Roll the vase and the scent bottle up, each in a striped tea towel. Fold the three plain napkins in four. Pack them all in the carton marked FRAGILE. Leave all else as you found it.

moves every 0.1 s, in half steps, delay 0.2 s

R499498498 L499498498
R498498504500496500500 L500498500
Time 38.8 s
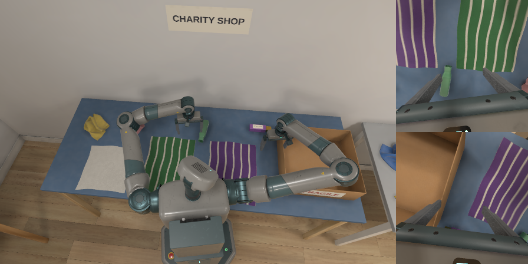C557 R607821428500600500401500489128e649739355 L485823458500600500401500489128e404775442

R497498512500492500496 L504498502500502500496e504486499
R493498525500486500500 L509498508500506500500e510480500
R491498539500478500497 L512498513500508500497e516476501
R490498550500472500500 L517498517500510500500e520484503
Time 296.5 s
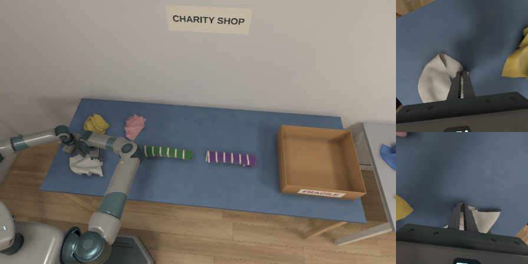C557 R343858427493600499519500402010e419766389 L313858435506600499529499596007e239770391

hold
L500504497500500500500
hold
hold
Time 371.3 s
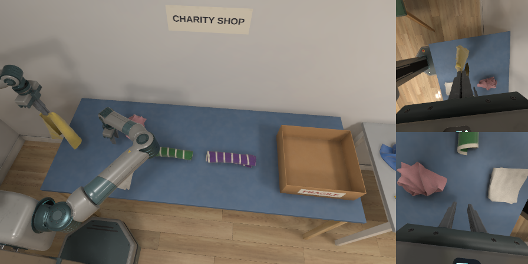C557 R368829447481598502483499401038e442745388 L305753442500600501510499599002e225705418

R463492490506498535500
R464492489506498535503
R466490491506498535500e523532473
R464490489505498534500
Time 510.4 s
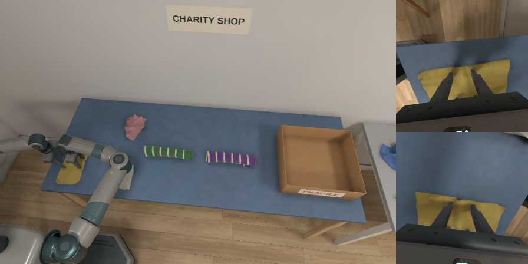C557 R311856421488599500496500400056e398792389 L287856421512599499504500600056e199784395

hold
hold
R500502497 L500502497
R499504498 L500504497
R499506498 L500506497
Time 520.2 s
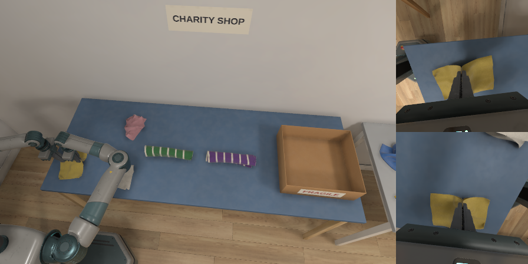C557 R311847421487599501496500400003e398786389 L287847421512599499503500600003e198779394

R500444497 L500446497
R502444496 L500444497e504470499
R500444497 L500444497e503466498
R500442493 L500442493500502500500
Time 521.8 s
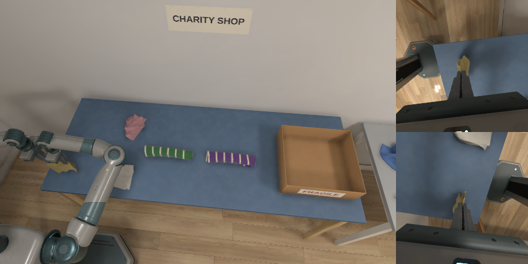C557 R308822404487599502493501400003e398771388 L284822406513599499507500600003e193765390

R492500442 L492500442500502500500
R493504443497502500500 L493504443500502500500
R493508443e496494501 L492506446
R494510448e496494501 L494510448498502501500
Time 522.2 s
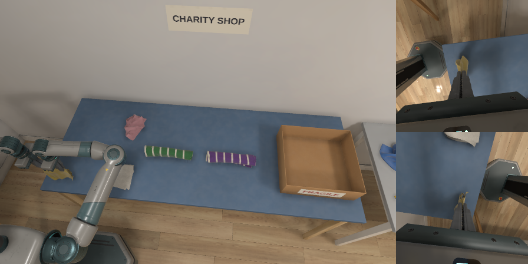C557 R306822392487599502491501400003e397770388 L282822394513599499508500600003e189764387

R494510452500502500500e494500502 L494512452
R496510461 L496510461
R497508470 L499506471
R499504481 L500502483
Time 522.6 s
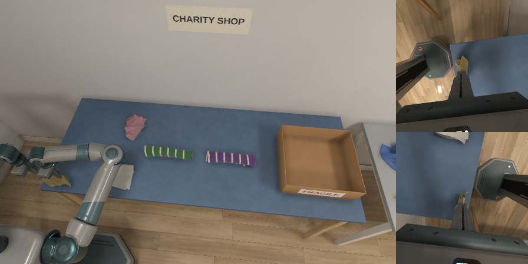C557 R305824383488599502490501400003e396769388 L280824385512599499509500600003e188764386

hold
hold
L500500497
hold
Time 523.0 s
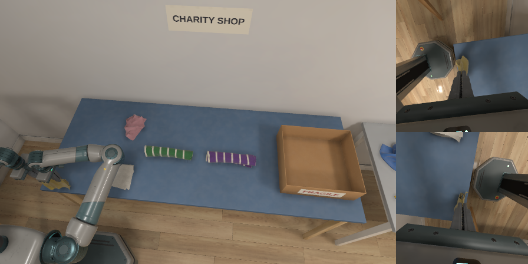C557 R304825380488599502490500401003e396769389 L280825383512599498509501600003e188764386

hold
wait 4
R502500506498500501500 L502500506
R503502515496500501500 L503502515497502500500
R505506526494500502500 L505506526494502499500
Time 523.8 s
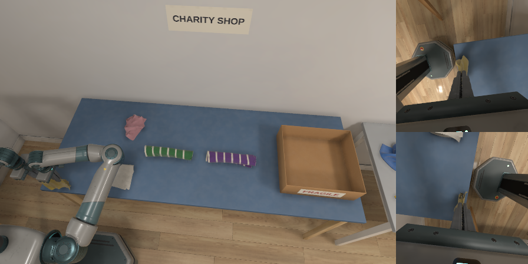C557 R304825380488599501490500400003e396769389 L280825383512599498509501600003e188764386

R505510534493500500500 L505510534493500500500
R505514541491500502500 L507514540491500502500
R506518542490500500500 L506516542491500502500
R506520542488500501500 L506518542490502503500
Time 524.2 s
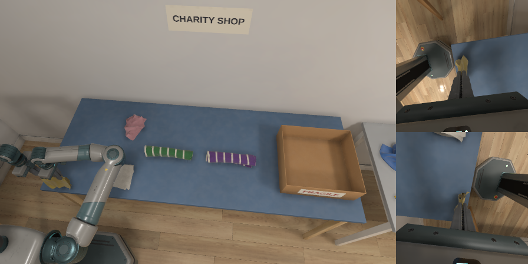C557 R305826386487599497490496401003e397773389 L281826388512599494510504599003e188767387

R505522541488500501500 L505522541488502501500
R504524539488500501500 L504526539488500501500
R505528536487500502500 L505528536488500501500
R505532536487500502500 L505532536487500502500
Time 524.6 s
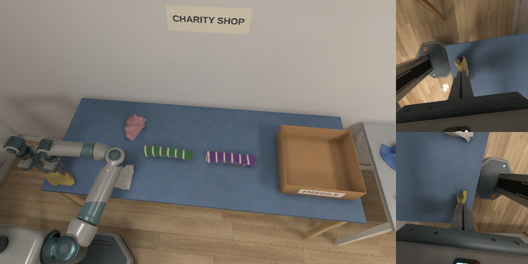C557 R305830394486598489491488401003e397778389 L282830396511598487510512599003e191772390

R506534535487500502500 L505534534487500502500
R505534534487500502500 L505536534487500502500e521524515
R505534534486500501500 L505534534486500501500
R505534534486500501500 L505534534486500501500
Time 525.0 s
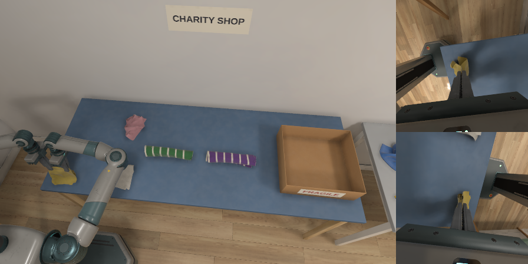C557 R306835400486597481491480402003e396783390 L282835402510597479510520597003e194776392

R506532535484502502500 L506532535484500502500
R506532535482502503500 L505532536484498502500
R506530535481500501500 L505530536482500503500
R505530534483500500500 L503530535482500503500
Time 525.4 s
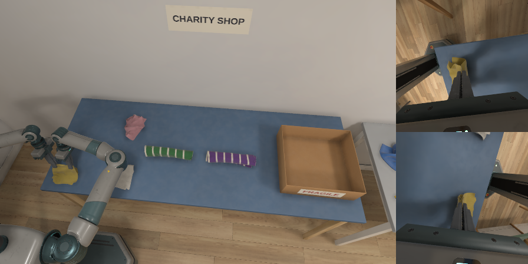C557 R307843408484594470491469406003e393790391 L283843410510594468510531594003e200781395

R505528536484500502500 L503528535482500503500
R505528536484500502500 L505526536482500503500
R506526538484500502500 L506526538484500502500
R505524536486500501500 L506524538486500501500
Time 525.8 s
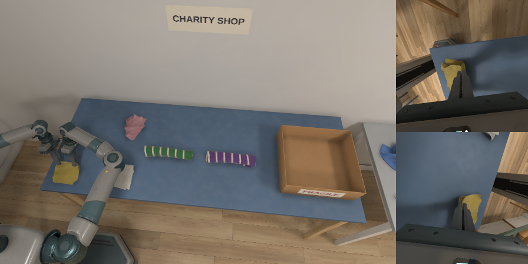C557 R307848414483590459491457410003e386795392 L283848417508590457509542590003e208786399

R505520534488500501500 L505522534488500501500
R503516528491500502500 L503516528491500502500
R503510520494500499500 L504510519
R503504510497500500500 L503504510498500501500
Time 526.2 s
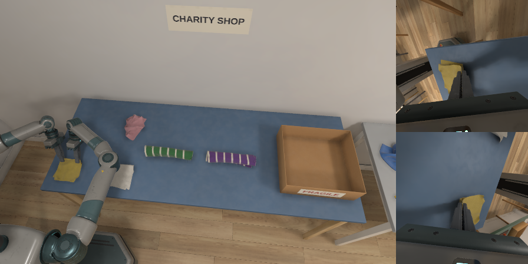C557 R308852421482586451492450414003e380797393 L284853423508586449509550586003e215790401

hold
hold
L500498497
hold
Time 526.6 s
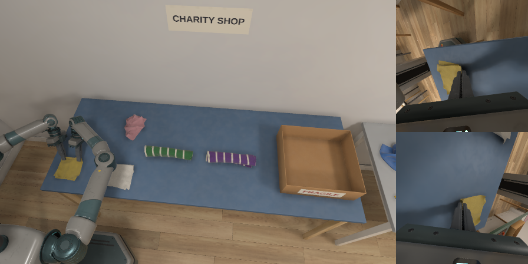C557 R308854424482584449492447416003e376798393 L284854426507584447509552585003e218791402

R500498497500500500519 L500498497498500501519
hold
hold
hold
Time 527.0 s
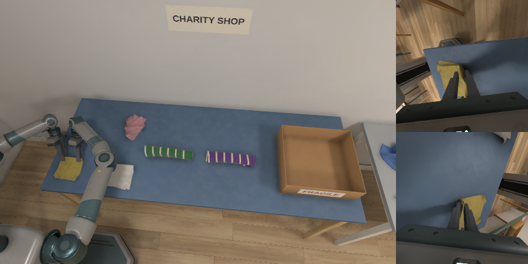C557 R308854424482584449492447416022e376798393 L284854426507584447509553584022e219791402

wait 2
R502492506 L500492507e511490502
R503486515 L502484516
R505474521e474474505 L502472523503498500500
R508466521504500499503 L502462523504500499503
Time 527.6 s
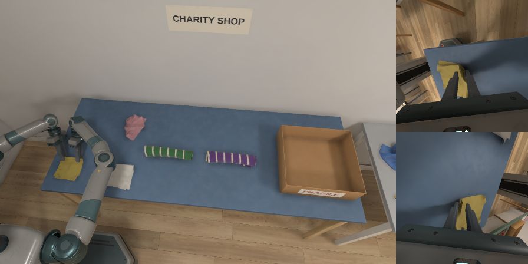C557 R308853425482584449492447416022e374797393 L284853427507584446509553584022e220789402

R511454514515500497500 L497452517514500499500
R512446509524500495500 L494446509523500501500
R514440502531498495500 L491440504530500500500
R514438499532498493500 L487438502533502501500
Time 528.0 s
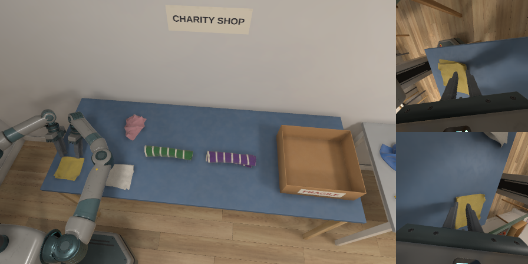C557 R310846429484588455491453412025e376790394 L284846431507588453509547588025e219784402

R516440495531498492500 L486440501534502502500
R518442494530498490504 L484442499535502504504e460448483
R520444490532498489500 L481444494534502505500e456448478
R521442485530498487500 L479444488532502506505
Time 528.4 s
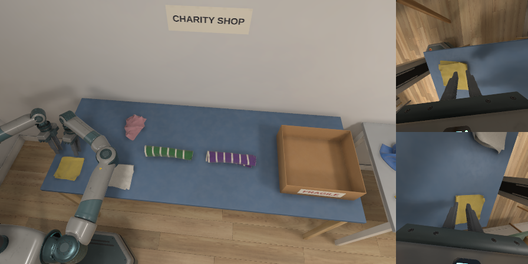C557 R313835429489596474490473404029e385781392 L281835432506596473509527596025e209775399

R520446480530498487500 L478446484532502506500
R520452480527500490500 L478450484529502506500
R516462481521500492500e522460489 L482460486522500503500
R514472485515500494500 L486472488515500504500
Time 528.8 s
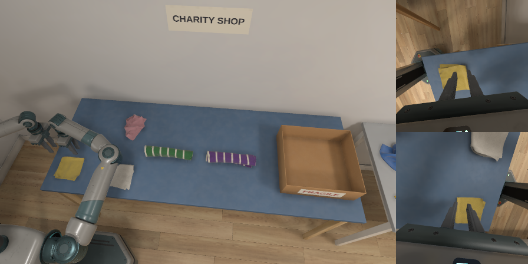C557 R316826426497600493490493401029e392772390 L277826430502600493510507599030e201766394

R510484490 L493484490510500503500
hold
hold
R500498497
